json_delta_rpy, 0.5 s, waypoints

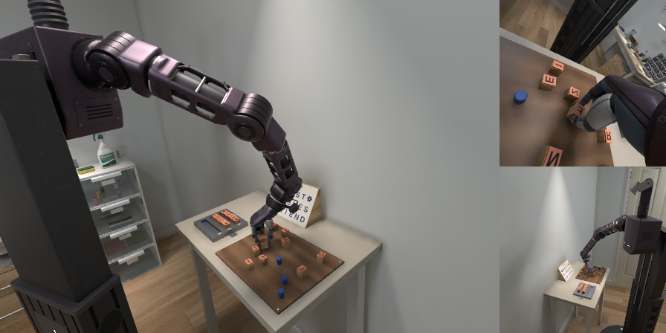R 253 -373 30, 0 0 -100, -50 87 0, 9, tips 12 23 105, 13 53 106, 6 37 58, -8 34 52, -18 33 47. Base. Camera -355 -658 491, 85 42 -30, 41 -91 -11

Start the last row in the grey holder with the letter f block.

{"arm": {"position": {"x": 0.4, "y": 0.1, "z": 32.1}, "rotation": {"roll": 0.0, "pitch": 0.0, "yaw": -27.8}, "grip": 0.00, "thumb": {"thumb_x": 0.9, "thumb_y": 11.6, "thumb_z": -2.9}, "index": {"index_x": 1.6, "index_y": -11.0, "index_z": -3.6}, "middle": {"middle_x": 0.0, "middle_y": 0.0, "middle_z": -3.7}, "ring": {"ring_x": 0.0, "ring_y": -0.1, "ring_z": -2.8}, "little": {"little_x": -0.1, "little_y": 0.5, "little_z": -2.7}}, "base": {"forward": 0.1, "left": -0.2, "turn_left": 0.0}}
